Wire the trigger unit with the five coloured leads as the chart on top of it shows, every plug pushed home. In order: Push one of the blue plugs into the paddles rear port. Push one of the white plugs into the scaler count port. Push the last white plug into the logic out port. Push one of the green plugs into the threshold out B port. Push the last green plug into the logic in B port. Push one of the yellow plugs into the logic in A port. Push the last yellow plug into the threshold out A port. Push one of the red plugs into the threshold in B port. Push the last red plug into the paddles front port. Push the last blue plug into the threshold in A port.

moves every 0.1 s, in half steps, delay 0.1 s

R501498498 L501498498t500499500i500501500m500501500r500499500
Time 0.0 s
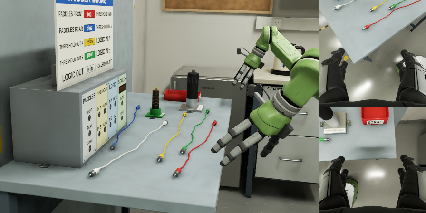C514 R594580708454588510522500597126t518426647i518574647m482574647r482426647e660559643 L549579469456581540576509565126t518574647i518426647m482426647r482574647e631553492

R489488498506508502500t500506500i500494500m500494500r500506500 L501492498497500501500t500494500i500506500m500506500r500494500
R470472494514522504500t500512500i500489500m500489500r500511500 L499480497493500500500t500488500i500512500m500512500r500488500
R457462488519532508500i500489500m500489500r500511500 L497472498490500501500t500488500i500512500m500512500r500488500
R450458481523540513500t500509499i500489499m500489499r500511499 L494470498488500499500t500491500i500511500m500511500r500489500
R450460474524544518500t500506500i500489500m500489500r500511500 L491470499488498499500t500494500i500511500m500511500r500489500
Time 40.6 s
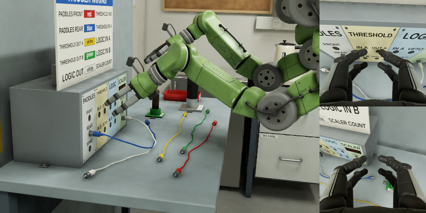C514 R491550614422561490488500599026t518479647i518521647m482521646r482479647e596554588 L466571538423562516520500598025t518521647i518479646m482480646r482521647e577559491

R466520400499486502500 L478462396
R469520398499486502500 L478462399
R472520397499486502500 L478462399
R472518397499486502500 L478462399500500500500
R475518397499488502500 L478462399
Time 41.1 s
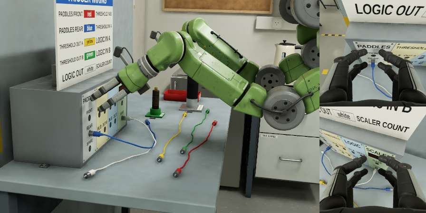C514 R482556587423561480475500597026t518479647i518521647m482521646r482479647e595556584 L460562511423562516520500598025t518521647i518479646m482480646r482521647e576557486

R478518396499488502500 L479462397
R480518396499488502500 L482460397
R479518395500488500500 L489462397
R479516395500488500500 L498460398
R479518397499486502500 L505462398
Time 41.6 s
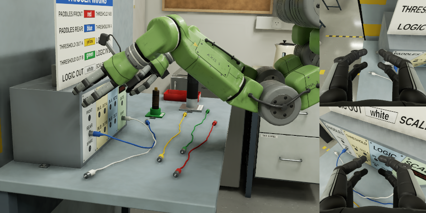C514 R475561559425560472465500594026t518479647i518521647m482521646r482479647e591557579 L455552484423562516520500598025t518521647i518479646m482480646r482521647e570552481

R479518397499486502500 L517462398
R479518397499488502500 L528462401
R479518397499488502500 L542464405
R478522399499488502500 L553466410
R480526400499488502500 L558468416
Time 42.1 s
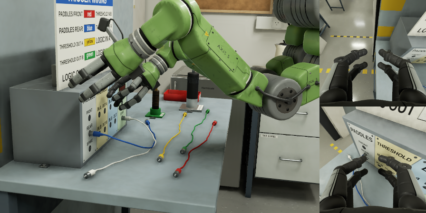C514 R469567531429560464455500589026t518479647i518521647m482521646r482479647e584556573 L460542457423562516520500598025t518521647i518479646m482480646r482521647e567547473

R482532401499488502500 L559472422
R481540406499488502500 L549476437
R482548411499488502500 L536482457
R484562422499490502500 L519490479
R489570437499490502500
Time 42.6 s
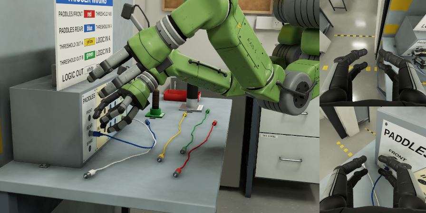C514 R464577505432559456445500584026t518479647i518521647m482521646r482479647e575555564 L473536438423561516520500598025t518521647i518479646m482479646r482521647e570543468

R494562455
R496544471498496499500
R500524486 L505496503500502500500
R502508497
Re498514499 Le488522489
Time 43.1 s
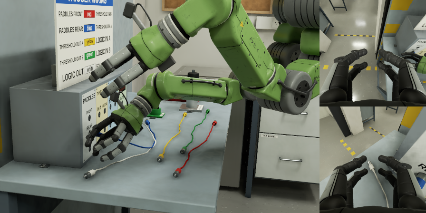C514 R461590493435559452441500581026t518479647i518521647m482521646r482479647e570555559 L474536438423562516521500598025t518521647i518479646m482479646r482521647e570543467

Re498512499 Le488522489
hold
hold
hold
hold
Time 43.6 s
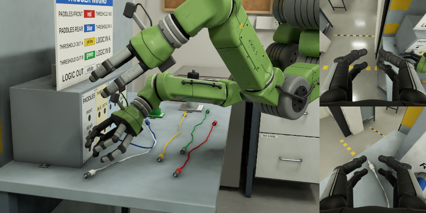C514 R461591493435559452441500581026t518479647i518521647m482521646r482479647e570557559 L474536438423562517521500598025t518521647i518479646m482479646r482521647e569545466

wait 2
R502498504
R501498506 L502498504
hold
L504498505
hold
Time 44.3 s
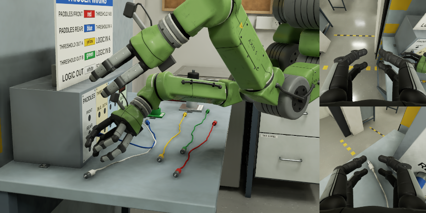C514 R461590493435559452441500581026t518479647i518521647m482521646r482479647e570557559 L474536438423562517521500598025t518521647i518479646m482479646r482521647e569545466

hold
R497514498501498503500
R492528494
R490534493
R490530493
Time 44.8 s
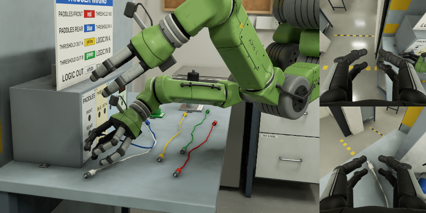C514 R460594493435559452440500580026t518479647i518521647m482521646r482479647e570557559 L474536438423562517521500598025t518521647i518479646m482479646r482521647e569545466

R493528496
R495522497
R498512499
hold
R503502502
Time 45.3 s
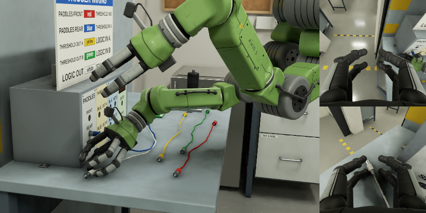C514 R458600491435558452440499580026t518479647i518521647m482521646r482480646e567557557 L474536438423562517521500598025t518521647i518479646m482479646r482521647e569545466

Rt500504500i500497500m500498500r500502500
Rt500506500i500495500m500495500r500505500 L502498501
Ri500495500
Rt500506500i500495500m500495500r500505500
Rt500506500i500495500m500495500r500505500
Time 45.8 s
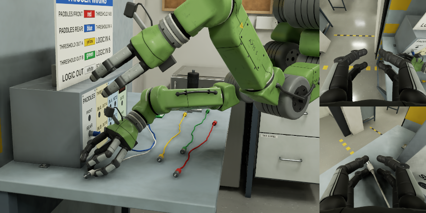C514 R458600491435558452440500580016t518484647i518517647m482517646r482482647e567557557 L474536438423562517521500598025t518521647i518479646m482479646r482521647e569545466

Rt500506500i500495500m500495500r500505500
Rt500506500i500495500m500495500r500505500
Rt500506500i500495500m500495500r500506500
Rt500505500i500495500m500495500r500506500
Ri500495500m500500499r500501500
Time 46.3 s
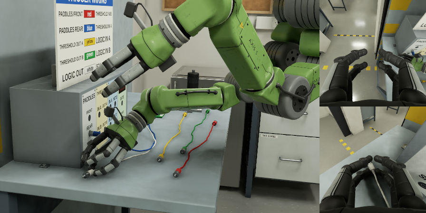C514 R458600491435558452440500580000t518494647i518510647m482512647r482486648e567557557 L474535438423562517521500598025t518521647i518479646m482479646r482521647e569545466

Rm500498499r500503498
Rt500511495i500486493m500484493r500517493
Rt500523486i500469480m500467481r500535480
Rt500533475i500457463m500455465r500547465
Rt500532476i500457464m500457466
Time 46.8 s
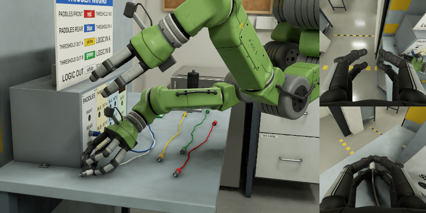C514 R458600491435558452440500580000t518497646i518506646m482508646r482490646e567557557 L474536438423562517521500598025t518521647i518479646m482479646r482521647e569545466

R503498502t500532476i500457464m500456465r500545465
R511478505t500532476i500456463m500455464r500546464
R524458504500502500500t500532475i500456462m500455462r500546462
R554456502500508500500t500533474i500455461m500454461r500547461
R584472500500514500500i500455460
R603484501500516500500
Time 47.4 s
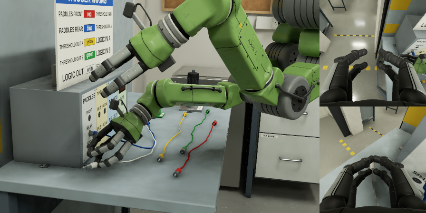C514 R463594491434559453442500582000t518498645i518506646m482508646r482490646e572558559 L474536438423562517521500598025t518521647i518479646m482479646r482521647e569545466

R606488503499518502500
R605488515499520502500
R597484531500520500500
R582476554500520500500
R566472575500520500500
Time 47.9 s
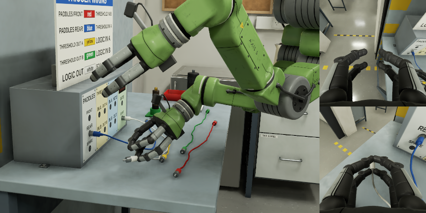C514 R489590495427558465456500590000t518498645i518506646m482508646r482490646e594564566 L474535438423562517521500598025t518521647i518479646m482479646r482521647e569545466

R543472591500522500500
R523476599500522500500
R503484603500524500500
R491490604501526498500
R479494604502528501500
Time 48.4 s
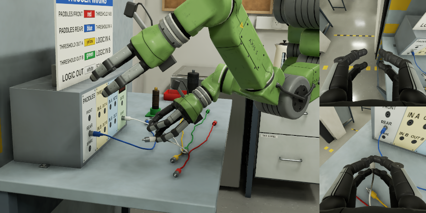C514 R498584518422558479474500597000t518498645i518506646m482508646r482490646e607564578 L474535438423562517521500598025t518521647i518479646m482479646r482521647e569545466

R473498602502528501500
R470504600502528501500
R465502599500528500500
R463504598500528500500
R462504597500528500500
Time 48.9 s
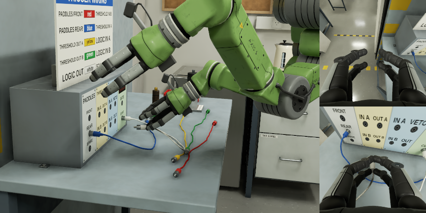C514 R490584545419559499498500600000t518498645i518506646m482508646r482490646e609564579 L474536438423562517521500598025t518521647i518479646m482479646r482521647e569545466

R463506591502526501500
R463508581502524501500
R464512558502518501500
R468516534
R480510516
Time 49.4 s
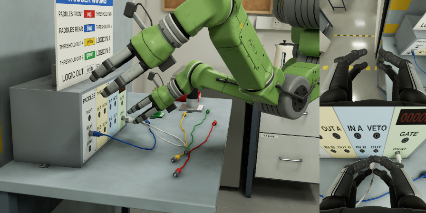C514 R480586567420559516519500598000t518498645i518506646m482508646r482490646e603565578 L474536438423562517521500598025t518521647i518479646m482479646r482521647e569545466

hold
hold
hold
hold
hold
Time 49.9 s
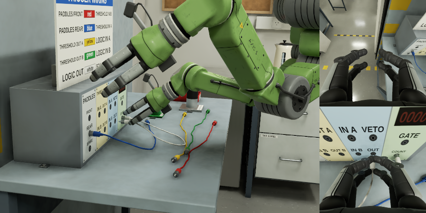C514 R477588569421558517520499598000t518498645i518506646m482508646r482490646e600565577 L474535438423562517521500598025t518521647i518479646m482479646r482521647e569545466

R498500503498500499500
R496500507
R492498509
R491498506
R489498505
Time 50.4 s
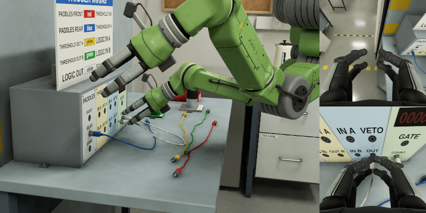C514 R476588570421559516520500598000t518498645i518506646m482508646r482490646e599565577 L474536438423562517521500598025t518521647i518479646m482479646r482521647e569545466

R491500503
R491498503
R488498504
R485498504
R479498506
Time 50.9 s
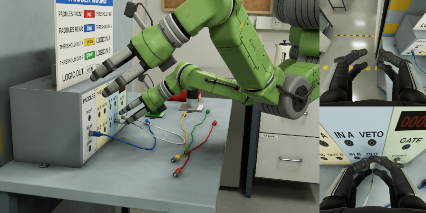C514 R473588570421559516520500598000t518498645i518506646m482508646r482490646e596564577 L475535438423562517521500598025t518521647i518479646m482479646r482521647e569545466

R479498506
R477496506
hold
hold
hold
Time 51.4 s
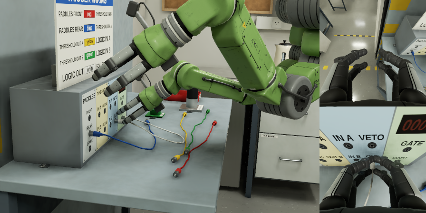C514 R471588571422560516520499598000t518498645i518506646m482508646r482490646e594564576 L475535438423562517521500598025t518521647i518479646m482479646r482521647e569545466

hold
R493498503
R502498501t500532475i500455461
Rt500523484i500465474m500463474r500537474
R502498501t500503495i500488492m500487492r500514492
Rt500487501i500508500m500506500r500495500
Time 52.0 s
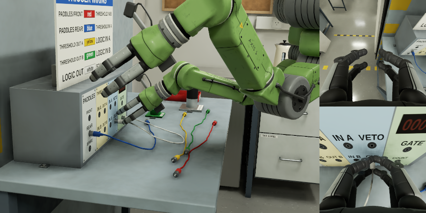C514 R471588571421559516520500598000t518498645i518506646m482508646r482490646e595564577 L474536438423562517521500598025t518521647i518479646m482479646r482521647e569545466

Rt500487501i500511501m500509500r500492500
R502498501m500510501r500491501
hold
Rm500502501r500498501
hold
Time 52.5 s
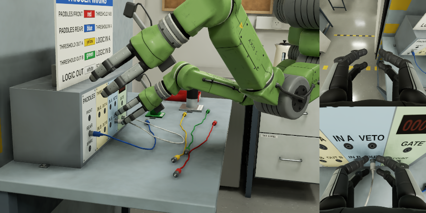C514 R471588571421559516520500598016t518484646i518516646m482517646r482483646e595564577 L474536438423562517521500598025t518521647i518479646m482479646r482521647e569545466

Rr500501500
hold
hold
R521480497
R538464494500496500500
R542466492498486499500
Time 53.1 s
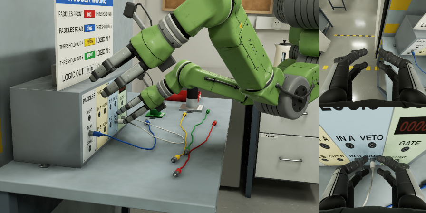C514 R474585570421559516520500598017t518483646i518517646m482517647r482483647e596564577 L474536438423562517521500598025t518521647i518479646m482479646r482521647e569545466

R536480493498474499500
R528492494500466500500
R522502496500464500500t500497500i500503500m500503500r500497500
R522504496499462497500t500496500i500504500m500504500r500496500
R525502495499462497500
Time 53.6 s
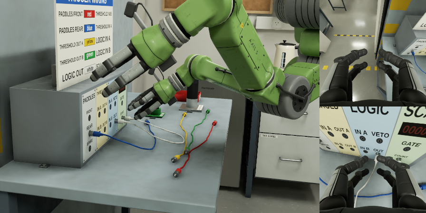C514 R482583567420560495494500600020t518482646i518518646m482518647r482482647e606564579 L474535438423562517521500598025t518521647i518479646m482479646r482521647e569545466

R527500492500462500500
R531500489500462500500
R533502491501462498500
R533502491499462497500
R534500489499462497500
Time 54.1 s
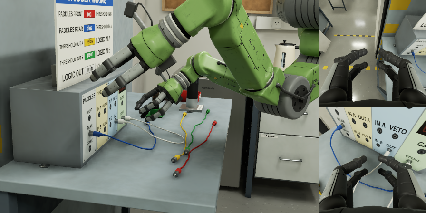C514 R489583564427561469461500592025t518479646i518520646m482521647r482479647e610563580 L474535438423562517521500598025t518521647i518479646m482479646r482521647e569545466

R535500487501462498500
R535500487501462498500
R537500488501462498500
R537498488501462498500
R538500487501462498500
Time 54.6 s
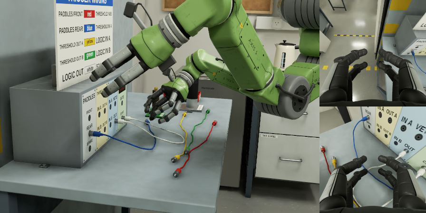C514 R498583560442562447432499573025t518479646i518521646m482521647r482479647e609563580 L474535438423562517521500598025t518521647i518479646m482479646r482521647e569545466

R539502488501462498500
R542502487501462498500
R546506485501462498500
R550510483502462497500
R561520481502464497500
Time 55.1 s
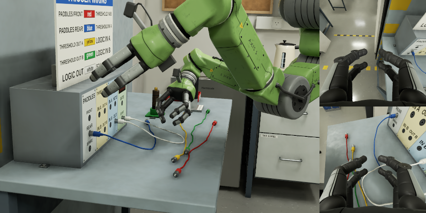C514 R510584556464563432411499546025t518479646i518521646m482521647r482479647e606561581 L474536438423562517521500598025t518521647i518479646m482479646r482521647e569545466

R568526478502466497500
R564526480501474498500
R550520486501482498500
R530512491
hold
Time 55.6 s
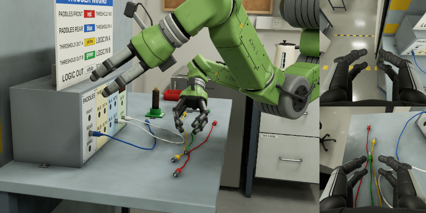C514 R525590551481565426403500524025t518479646i518521646m482521647r482479647e610560580 L474535438423562517521500598025t518521647i518479646m482479646r482521647e569545466

hold
hold
hold
hold
R508510506500496500500t500502500i500498500m500497500r500503500
R513522509500492500500t500504500i500496500m500494500r500505500
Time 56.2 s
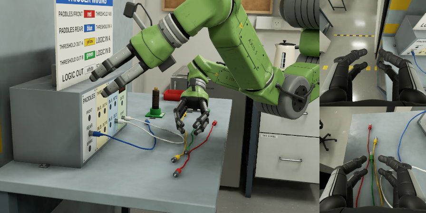C514 R525590551482565426403500524025t518479646i518521646m482521647r482479647e611560580 L474536438423562517521500598025t518521647i518479646m482479646r482521647e569545466

R515528510499492502500t500504500r500505500
R516528508499492502500t500503499i500496499m500495498r500505498
R511530505t500513495i500482493m500481492r500519492
R503528499t500502500i500497499m500496499r500504499
R494518487t500508497i500488495m500487495r500512495
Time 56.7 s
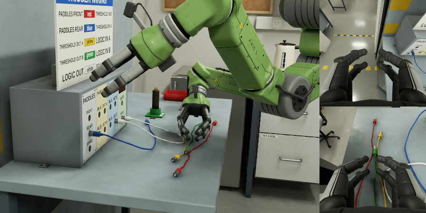C514 R528597553486565425402500518012t518486645i518514645m482512645r482487645e611562580 L474536438423562517521500598025t518521647i518479646m482479646r482521647e569545466

R489506473t500494503i500508504m500509504r500492504
R488500468
R489500466
R491500467
R492500466m500504501
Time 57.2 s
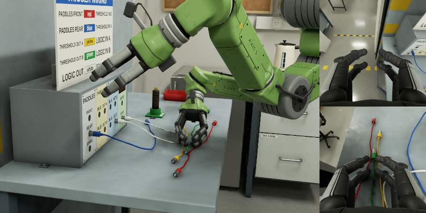C514 R525600546486565425402500518013t518485646i518514646m482513646r482486646e610563580 L474535438423562517521500598025t518521647i518479646m482479646r482521647e569545466

R495502468500500500500m500504501r500499500
R496504473r500499500
R498504484m500503501
hold
Rr500498501
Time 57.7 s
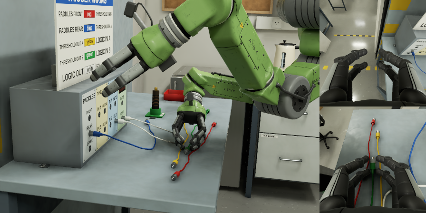C514 R523600539486565425402500518014t518485647i518515647m482515646r482485646e608564580 L474535438423562517521500598025t518521647i518479646m482479646r482521647e569545466

Rt500503500i500497500m500500501r500501501
Rt500505500i500495500m500496501r500504501
Rt500505500i500495500
Rt500505500i500495500m500495500r500505500
Rt500505500i500495500m500494500r500506500
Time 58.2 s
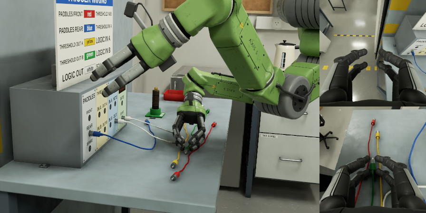C514 R523600539486565425402499518007t518489647i518512647m482514647r482487647e608564580 L474535438423562517521500598025t518521647i518479646m482479646r482521647e569545466

Rt500505500i500495500m500498499r500501499
Rt500505500i500495500
Rt500505500i500494500
Rt500506500i500493500
Rt500503499i500496498m500498500r500501500
